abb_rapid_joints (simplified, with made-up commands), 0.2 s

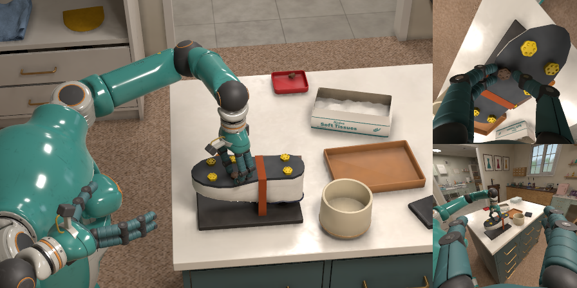R joints 39 62 53 131 -62 79 -78, 283 -250 450, 54 84 -7, 84 -54 1, 126, tips 0 -75 146, 12 74 147, -12 74 147. L joints 91 59 -56 104 -81 103 -159, 443 165 160, 0 0 -100, -70 71 0, 26, tips 0 22 146, 12 -21 147, -12 -21 146. Torso joints 476. Base. Camera 603 -1137 1364, -12 75 -65, 99 12 -4
T_ROB_R: MoveAbsJ [38.9,62.2,53.0,131.3,-61.9,79.2,-77.8], v10, fine, tool0;
T_ROB_R: g_MoveTo 126.1;
T_ROB_R: Set_thumb [0.0,-74.9,145.6];
T_ROB_R: Set_index [11.5,73.6,146.7];
T_ROB_R: Set_middle [-11.5,73.6,146.7];
T_ROB_L: MoveAbsJ [91.3,59.0,-56.4,104.2,-81.5,103.1,-159.0], v10, fine, tool0;
T_ROB_L: g_MoveTo 25.5;
T_ROB_L: Set_thumb [0.0,21.7,145.8];
T_ROB_L: Set_index [11.5,-20.8,146.7];
T_ROB_L: Set_middle [-11.5,-20.9,146.4];
Set_torso [476.3];
Set_base [0.0,0.0,0.0];

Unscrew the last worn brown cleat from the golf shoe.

T_ROB_L: MoveAbsJ [91.3,59.1,-56.5,104.2,-81.4,103.1,-157.6], v10, fine, tool0;
T_ROB_L: g_MoveTo 15.3;
T_ROB_L: Set_thumb [0.0,15.8,145.8];
T_ROB_L: Set_index [11.5,-15.8,146.7];
T_ROB_L: Set_middle [-11.5,-16.9,146.4];
Set_base [0.0,-0.2,0.0];
